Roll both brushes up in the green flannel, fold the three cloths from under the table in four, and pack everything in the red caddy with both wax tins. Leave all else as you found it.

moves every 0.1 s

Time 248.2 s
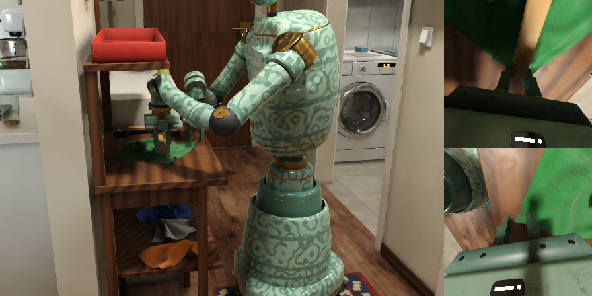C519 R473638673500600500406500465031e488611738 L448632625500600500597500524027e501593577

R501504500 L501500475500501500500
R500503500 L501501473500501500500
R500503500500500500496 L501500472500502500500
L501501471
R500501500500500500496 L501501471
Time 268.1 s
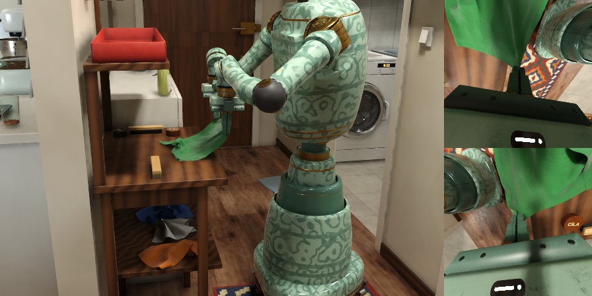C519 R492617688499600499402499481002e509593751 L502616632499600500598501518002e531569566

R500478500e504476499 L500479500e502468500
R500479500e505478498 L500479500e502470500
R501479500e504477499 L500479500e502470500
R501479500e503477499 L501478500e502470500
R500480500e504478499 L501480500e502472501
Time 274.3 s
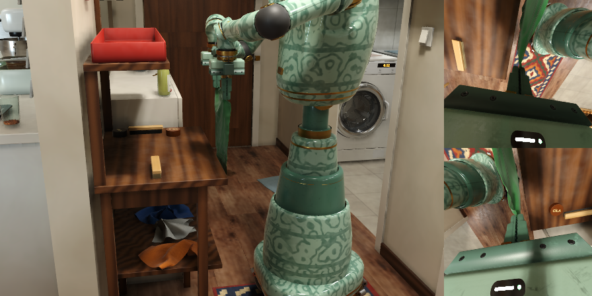C519 R492588688500600499402500481002e519563748 L502588632500600500598500519002e532522567

R500521501e495520501 L500522500e496518498
R500522500e495521501 L500523500e496519498
R500522500e494520502 L500522500e496519498
R501523500e495521502 L501523500501500499500e496520498
R501522500e494520502 L501522500e496520498
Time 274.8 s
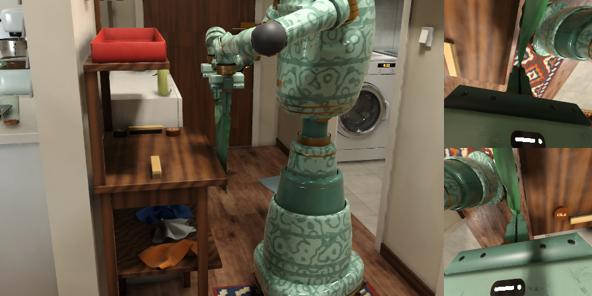C519 R492600688500600499402500481002e517574749 L502601632501600501598499518002e530532566

R500523500e495521501 L500522500500500500500e495520498
R500522500e494520502 L500521500e495519499
R500523501e494520502 L501522501e495520499
R500523501e494520502 L501523500e495520498
R501523500500500499500e494521501 L500523500e494520498
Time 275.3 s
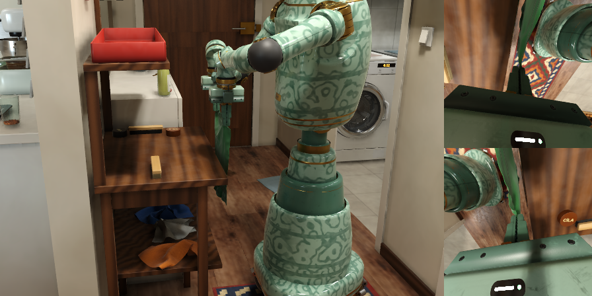C519 R492612688500600500402500481002e515586750 L502612632501600501598499518002e528543565

R501522500e493520501 L500522500e494519498
R500521500e492519502 L500521500e494519498
R500521500e492520502 L501521500e494519498
R500522500e493521502 L500522500e493520498
R500522500e492521502 L500522500e493519498
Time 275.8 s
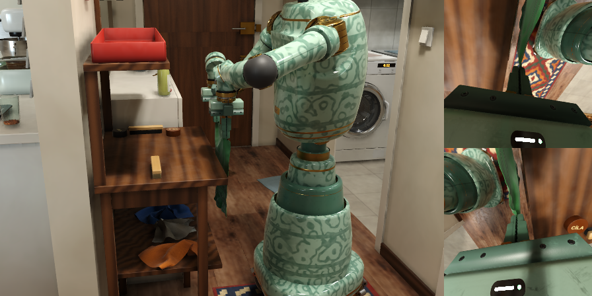C519 R492623688501600499402501481002e512597751 L502623632501600501598499518002e525554564

R500522500e492520502 L500522500e493519498
R501520500e491519502 L501520500e493517498
R501516500e488516502 L501517501e492515498
R500512500500500501500e488512502 L501512501e493510498
Re492507502 L500507500e495504499
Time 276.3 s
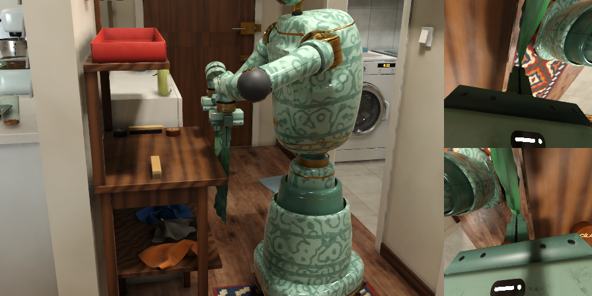C519 R492631688500600500402500481002e507606752 L502630632500600501598499518002e521563563

R501503501 Le498499500
hold
R501502500
hold
hold
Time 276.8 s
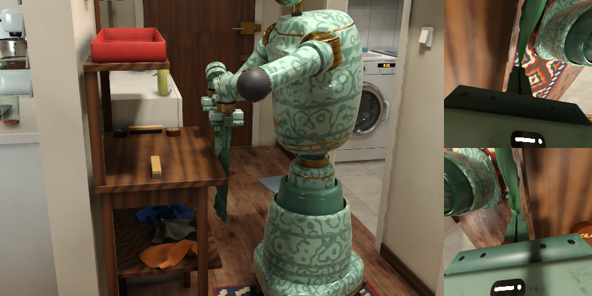C519 R492631688500600500402500481002e507607752 L502631632501600501598499518002e520563563

hold
hold
hold
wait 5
B503500500
B508499500
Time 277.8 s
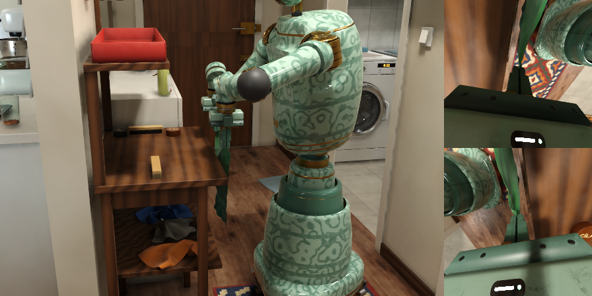C519 R492631688500600500402500481002e506607752 L502631632500600501598499518002e520563563

B514498500
B518498499
B521498499
B523497499
B525497500
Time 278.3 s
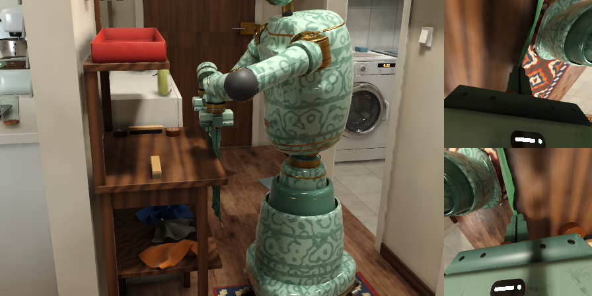C519 R482631687500600500402500481002e497607751 L492631632501600501598499518002e510563563

B524497500
B523498499
B519498499
B515498500
B510499500
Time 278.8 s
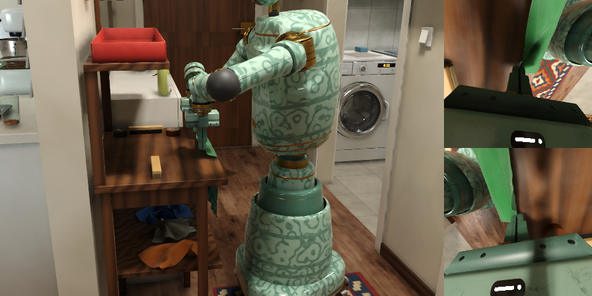C519 R471631687500600500402500481002e486607750 L481631631501600501598499518002e499563562

B506499500
hold
hold
hold
hold
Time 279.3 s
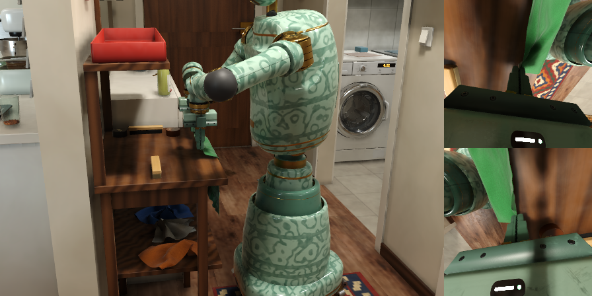C519 R470631687500600500402500481002e485607750 L480631631501600501598499518002e498563562

hold
hold
hold
hold
hold
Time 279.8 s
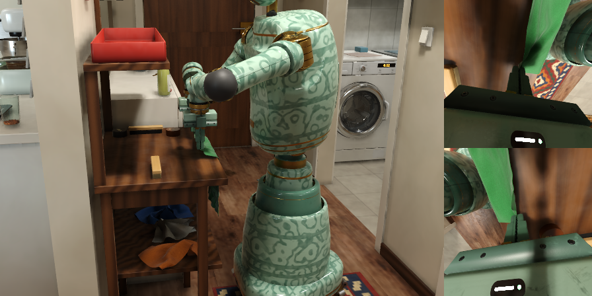C519 R470631687500600500402500481002e485607750 L480631631501600501598499518002e498563562

hold
hold
hold
hold
hold
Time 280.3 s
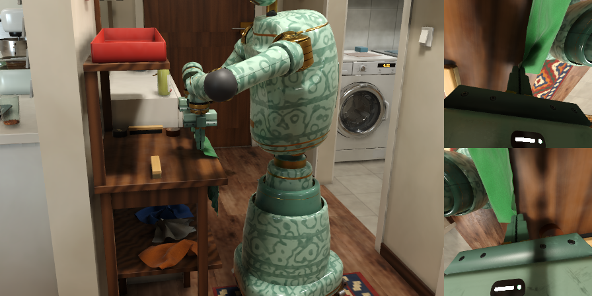C519 R470631687500600500402500481002e485607750 L480631631501600501598499518002e498563562

hold
hold
hold
R495501499 L496501499
R490502498 L490502498
R486502497 L486502497
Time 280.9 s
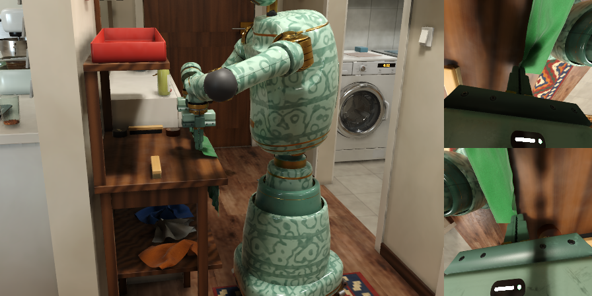C519 R468631686500600500402500481002e484607750 L478631631501600501598499518002e498563562

R484502497 L484502497
R482502496 L482502497
R480503496 L480503496
R479503495 L479503496
R478503495 L479503496500499501500
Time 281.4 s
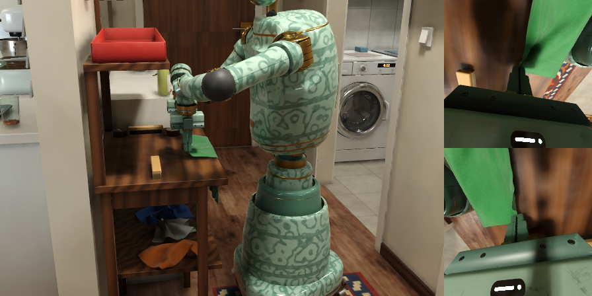C519 R459632685500600500402500481002e483606746 L469632629501600501598499518002e497563563

R478503495 L478503496
R477503495 L477503495
R477503496 L477502495
R478502496500500501500 L478502495
R479502496 L479503496499500501500
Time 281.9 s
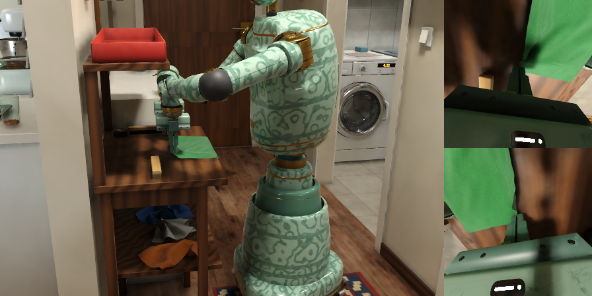C519 R447633682500600500402500481002e480605740 L458633627500600501598499519002e494564566

R480503495e492493491 L480503496
R481503496e492494491 L482502496
R483502496e496497489 L483502497
R485502497e498499488 L485502497
R488501498e498498490 L488502497
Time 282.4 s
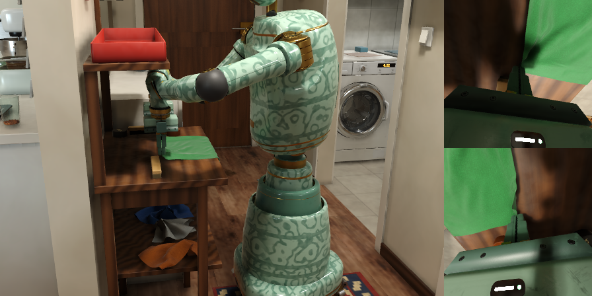C519 R436634680500600500402500481002e478604734 L447634624500600500598500519002e492564570

R493501499e499499494 L494502499
L498501500
hold
R501501500
hold
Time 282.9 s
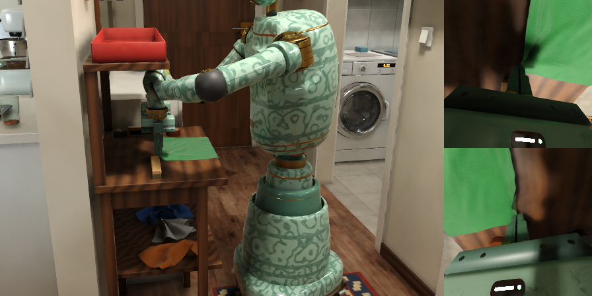C519 R435634680500600500402500481002e478604732 L445634624500600500598500519002e492565571

hold
hold
R496501499 L496501499
R491502498 L492502498
R487503497 L488503498
R486503497e498498486 L486503497
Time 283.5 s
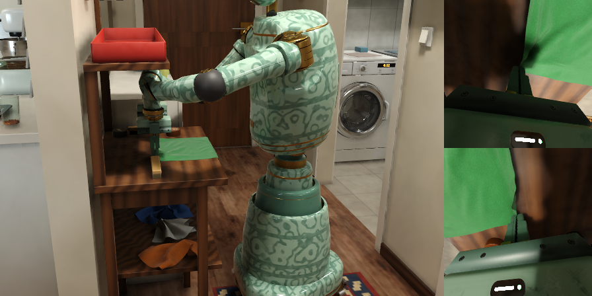C519 R431635679500600500402500481002e477603730 L441635623500600500598500519002e491565572

R484502497e498497484 L484502497
R483503497 L483502497
R482503496501500501500 L482503497
R481503496e497494480 L481503496
R480503496e499494477 L480503495
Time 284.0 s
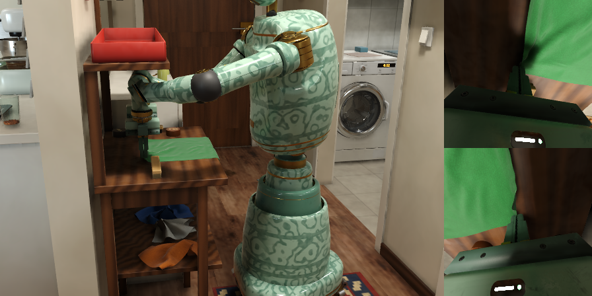C519 R421636677500600500402500481002e476601721 L432636622500600500598500519002e488566577

R480503496e498492476 L480503496
R480503496 L481503496
R480503496 L481503496500499500500
R481503496 L481503496
R482503496 L482503497
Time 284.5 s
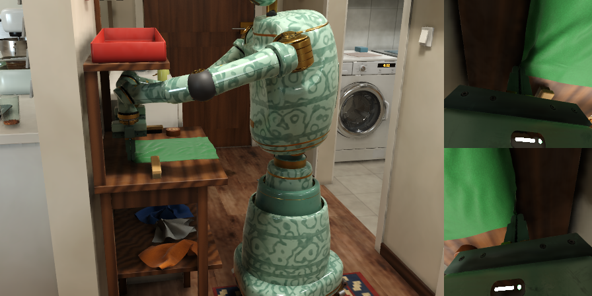C519 R411637675500600500402500481002e474594711 L422637619501600500598499519002e484567585

R483503497 L484503497
R484502497 L485502497
R487502497 L487502498
R489501498 L489502498
R494501498 L494502499
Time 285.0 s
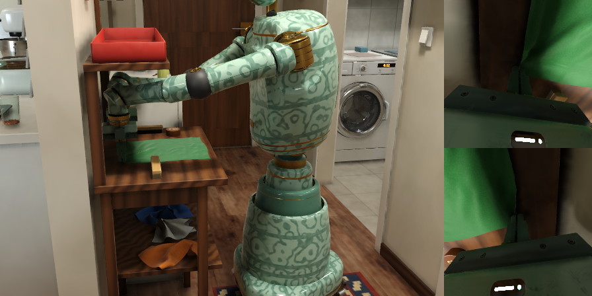C519 R404638674500600500402500481002e470585705 L415638618501600500598499519002e482568594

hold
hold
hold
hold
R500501501500500500510 L500501500499500500510
R500501501500500500507 L500501500499500500507
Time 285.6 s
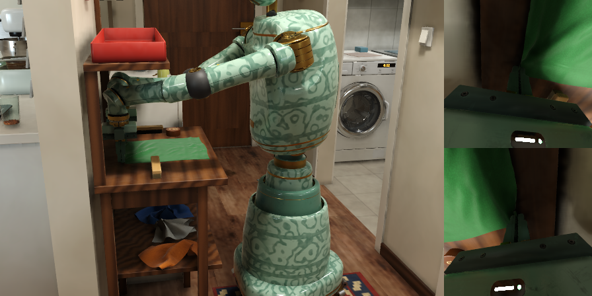C519 R404638673500600500402500481012e469585705 L414638618500600500598500519004e481568595

L500500501
hold
R501500500500500500504 L501500500500500500504
R501500500500500500509 L501501500500500500509
L500501500
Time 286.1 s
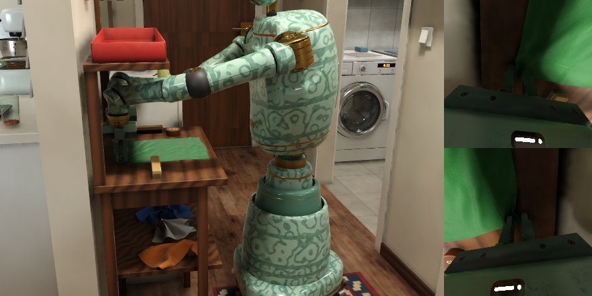C519 R404638674500600500402500481016e469585705 L414638618500600499598500519017e481568596

R500500501500500500504 L500500500500500500504
hold
R500499501 L500499500
R500496500 L501497500
R500494500500500500505 L501493500500501500504
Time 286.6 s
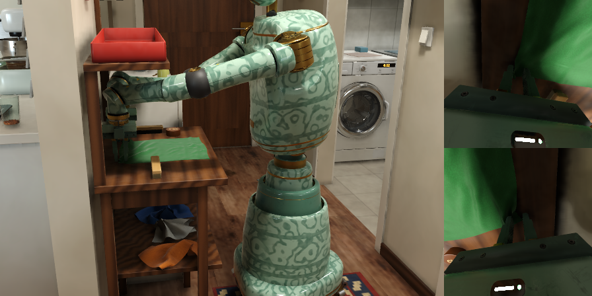C519 R404637674500600500402500481020e469585705 L414637618500600499598500519021e481568595

R501490500 L501490500
R501488500 L500488501500500501503
R501486501 L500486500
R501486501500500500504 L501486499500500500500
R501488500 L502488499
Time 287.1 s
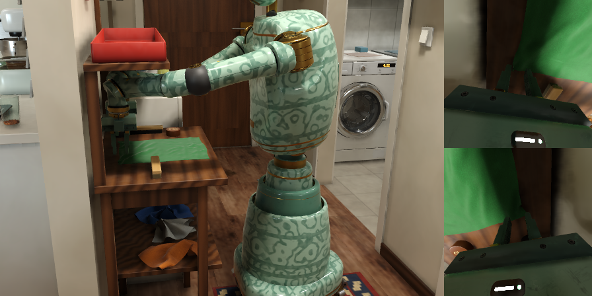C519 R404631674500600500402500481029e468584706 L414631618500600499598500519028e481565592

R501491501500501499506 L502490500500500500506
R502494504500504500500 L503494499
R505497508500508500506 L505497497500500500505
R509499513500512500500 L509499495
R512499518500513499506 L512499493500500500504
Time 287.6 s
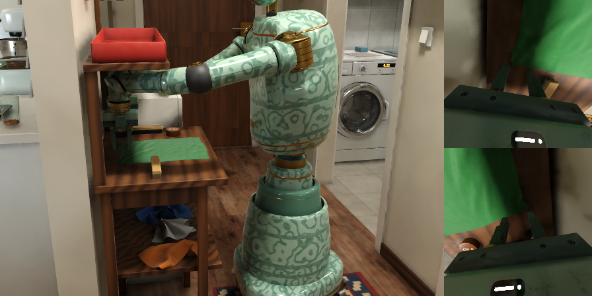C519 R406627677500600500400500492041e469587710 L416627617500600499598501519039e482563588

R514500522500513499500 L515500491
R514500522500513500503 L517500491500500499505
R512500519500514500500 L518500491
R510501516500514499500 L518500491500500500503
R508501515500516499500 L516500491e510495480
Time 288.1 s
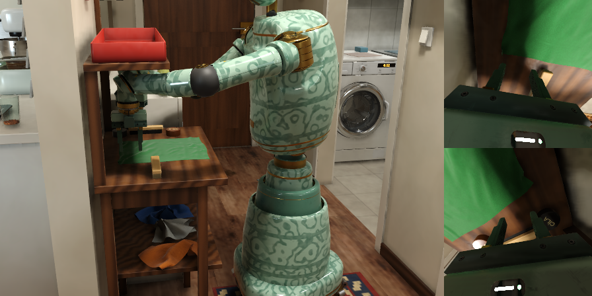C519 R411627686500600500401500514050e472596720 L424627613500600499598500519051e487563577

R507501514500517499500 L514501492
R506501513500517500500 L513500493
R506501513500517500500 L512501493
R506501512500517500500 L512501493
R506501512500516499503 L512501493
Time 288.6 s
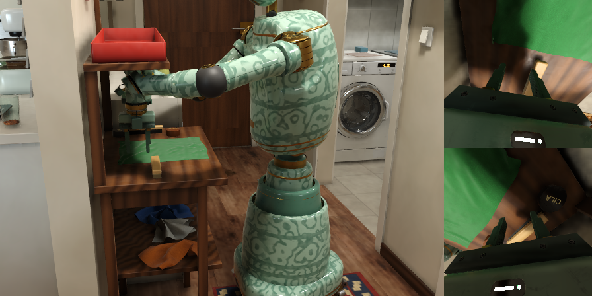C519 R415627694500600500411500545050e474600726 L431627608500600499598501519051e492562569

R506502511500516499500 L511501494
R505501510500516500500 L510501494
R505501510500516500500 L510501494
R505501510500516499500 L510501494
R504502510500515499500 L510501494
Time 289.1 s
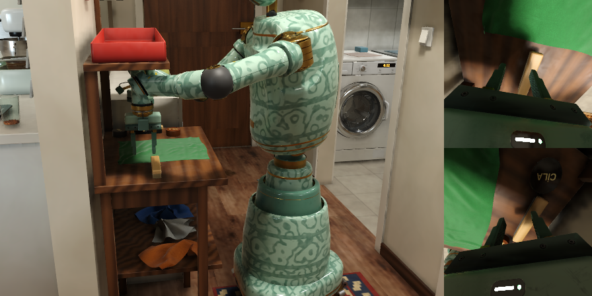C519 R418627699500600500428500569053e475601733 L437627605500600499598500519051e496562564

R503502509500514500500 L510501495500500500503
R504501507500514500500 L509501495
R503501507500514500500 L509501495
R503501507500514500500 L508501495
R502502507500513500500 L508502495
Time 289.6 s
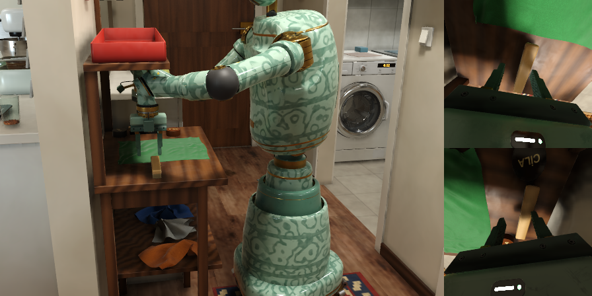C519 R419627703500600500448500585053e476602738 L441627602500600499598501519054e499561560

R502501506500513500500 L507502496
R502502504500512499500 L507501496
R501502504500511499500 L506501496
R501501504500511500500 L506501496
R501501504500510500500 L505502497
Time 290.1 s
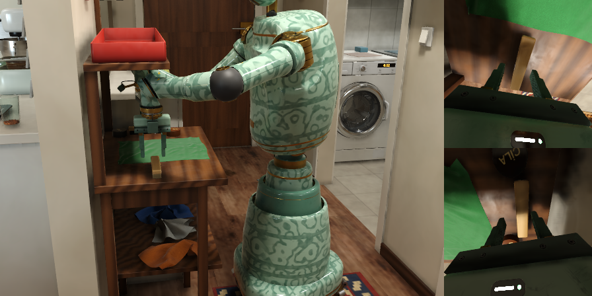C519 R420627706500600500468500595053e477602740 L444627600500600499598500519054e502561557

R501501503500509500500 L505501497
R500502502500508500500 L504501497
R500502501500507500500 L504501497
R500501501500505500500
hold
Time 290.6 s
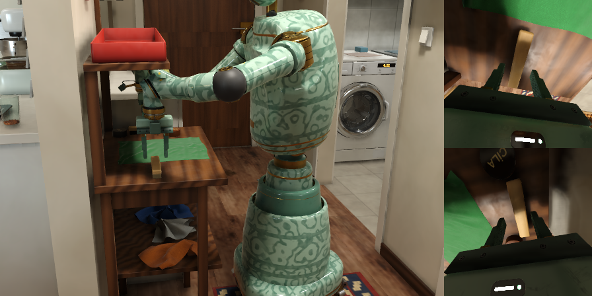C519 R420628707500600500481500598053e477602741 L446628599500600499598500519054e504561556

hold
hold
R501506501 L500507500
R501512502500501500497 L501512501501500500497
R502515502 L501515501
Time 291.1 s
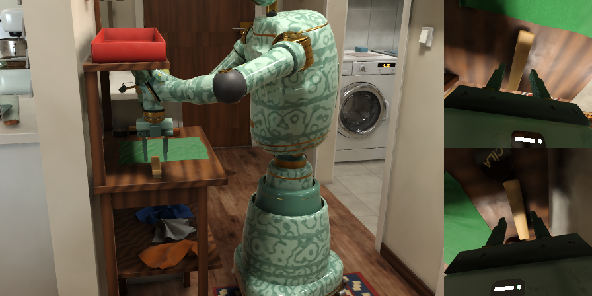C519 R420631707501600500482500598050e478603740 L446631599500600500598500519051e504563556

R502515502500502501500 L501514501
R502514502 L500514501500500500497
R501514502e506505497 L500514501
R501509501501501500500e503502500 L500509501
R501504501501501500497 L501504500
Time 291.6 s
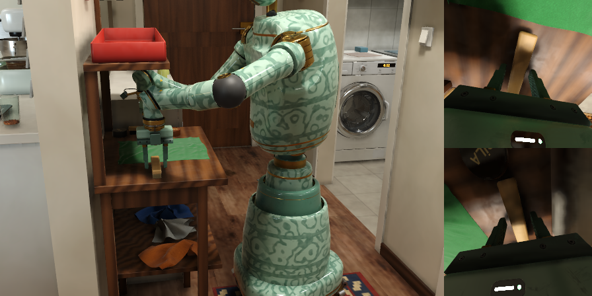C519 R421636708500600501484499599050e482607737 L446636599500600500598500519048e503566557

hold
hold
hold
hold
R500501500499500500477 L500500501500500500476
R500501500499500500460 L500500500500500500460
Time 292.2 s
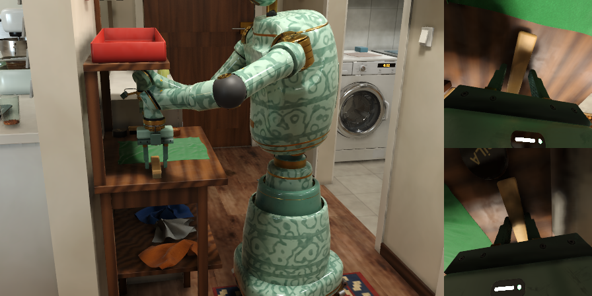C519 R421636708500600500484500599027e482607737 L446636599500600500598500519031e504566557

R500501500499500500490 L500500500500500500460
R500501500500500500490 L500501500500500500490
R500501500500500500490 L500501500500500500490
L500501500500500500490
hold
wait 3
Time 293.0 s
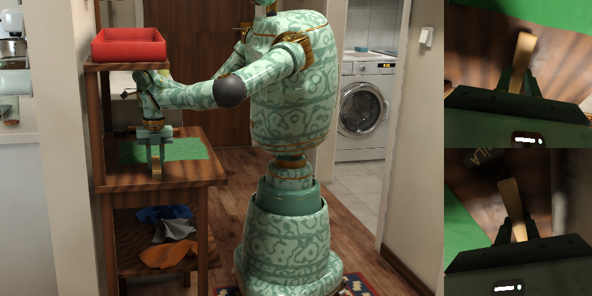C519 R421636708500600500484500599027e482607737 L446636599500600500598500519027e503566557

R500498500 L501499500
R500496500 L501498500
R500494500 L501497500
R501494500 L500496501
R501493500 L500496500
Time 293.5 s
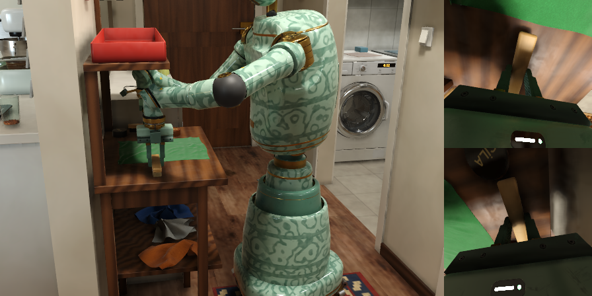C519 R421633708500600500484500599027e481606738 L446635599500600500598500519027e504565557

R501493500 L500496500
R500493500 L501496500
R500493500 L501496500
R500493500 L501497500
R501494500 L500498501
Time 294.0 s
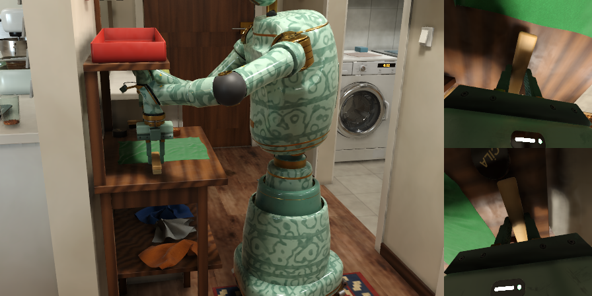C519 R421629708500600500484500599027e479604741 L446632599500600500598500519027e504564557

R501495500 L500499503
R501496500 L499499505
R501497499500496500500 L497499509
R501498498500492500500 L494499514
R501498497500490500500 L493499519
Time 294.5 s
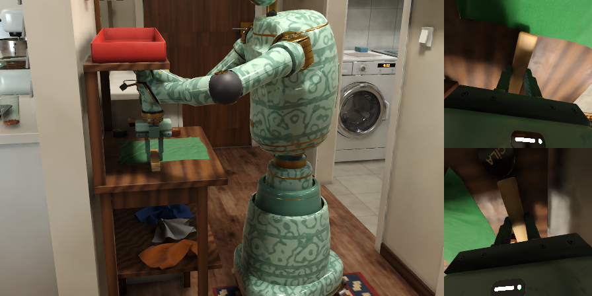C519 R421627707500600500477500597027e477602742 L444632604500600500598500519027e501564559

R501499496500489500500 L492499523
R502499495500487500500 L491500525
R503500494500486500500 L491500526
R502500495500485501500 L492500527
R503501496500484501500e497496505 L492500527
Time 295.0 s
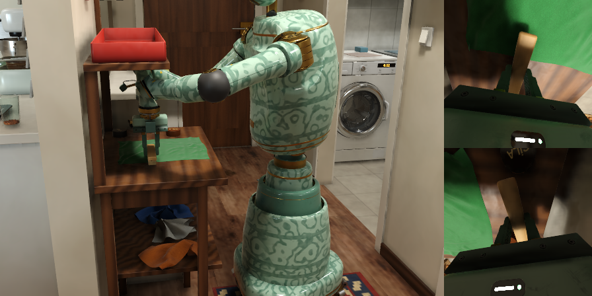C519 R422627705500600500454500589027e476601743 L440631617500600500598500519027e493564568

R503500496500483500500 L493500525
R503500496500483500500 L494501524
R503501496500483500500 L495501525
R503501496500483500500 L495502526
R503500496500483500500 L495501527
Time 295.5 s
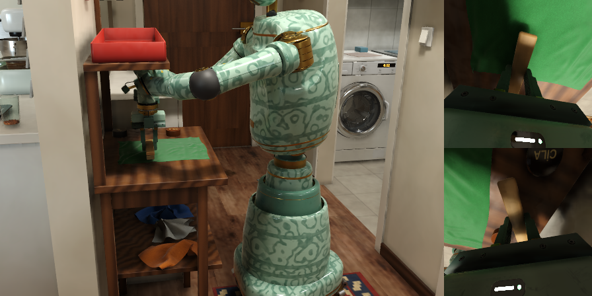C519 R423627703500600500429500570027e475600744 L436632630500600500598500519027e487565578

R504500496500483500500 L495502527
R504501496500483501500 L495502526
R504501496499484501500 L495502525
R504501497500484500500 L495502523
R504500497500484500500 L496503521
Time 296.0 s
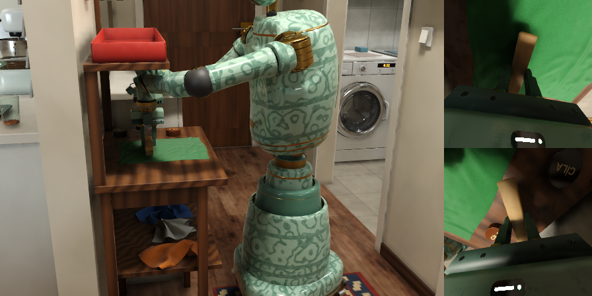C519 R425627701500600500411500546027e475599745 L434632643500600500598500519027e482566590

R504500497500484500500 L497503518
R504500497500485500500 L498502516
R504501497500485500500 L498502512
R504501497500485500500 L498502509
R504501498500486500500 L499503505
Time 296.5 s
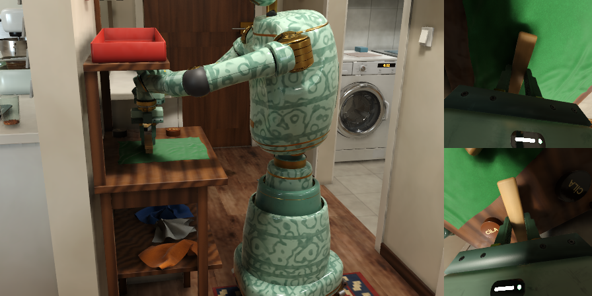C519 R426627699500600500402500520027e475598746 L432633650500600500598500519027e481567597

R504500498500487500500 L500503504
R505500498500487500500 L500503503
R504500498500487500500 L500502503
R504500498500488500500e502502498 L500502502
R503501499500489501500e502503498 L500503502
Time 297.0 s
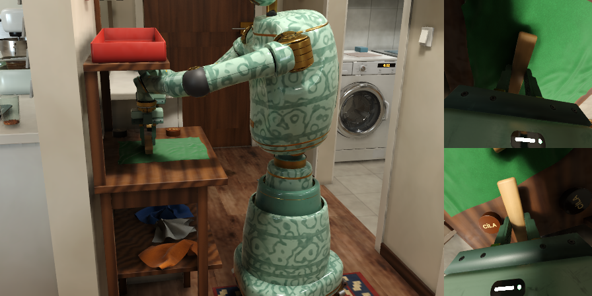C519 R428627698500600500400500497027e475598747 L432634651500600500598500519027e480567599

R504501498500490501500 L500503502
R504501499500491500500 L500503501
R503500499500492500500 L500502501
R503500499500492500500 L501502500
L501502500
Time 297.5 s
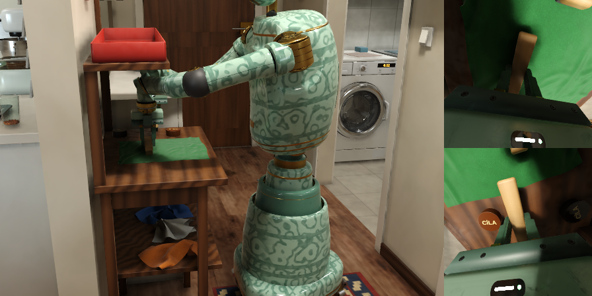C519 R430627698500600500402500482027e475599747 L432635652500600500598500519027e480568599

R501501500
hold
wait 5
L500500500500499500510
L501500500500499500504
hold
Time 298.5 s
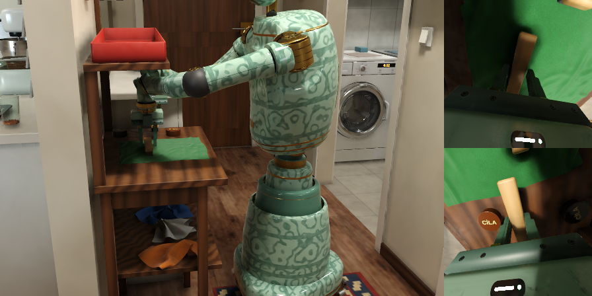C519 R430627698500600500402500482027e475599747 L432635652500600500598500520031e481568599

hold
L500500500500500500513
hold
L500496500
R501500500 L501490500
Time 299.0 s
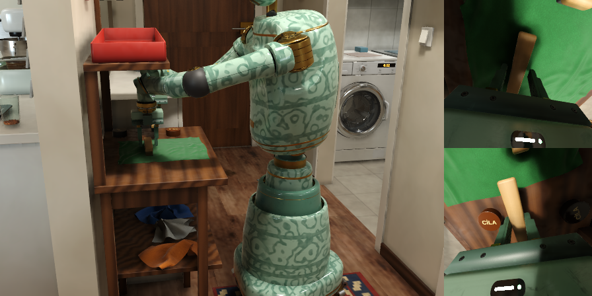C519 R430627698500600500402500482027e475599747 L432635652500600500598500520044e480568599

R502500499500499500500 L501486499
L501485499
R502501498 L500489495
R503501494 L499493489
R506502487 L497497480500501500497
